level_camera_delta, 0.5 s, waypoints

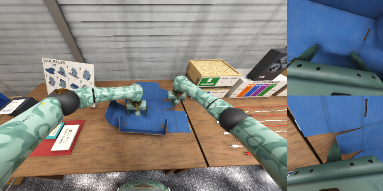R 218 553 442, 1 100 2, -100 1 6, 0. L -43 552 361, 0 100 0, -100 0 8, 103. Base. Head 0 46. Camera 567, 0 72 70, 100 0 0

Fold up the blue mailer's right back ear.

R477460502501500501500 L498511500499501500501 B500500500
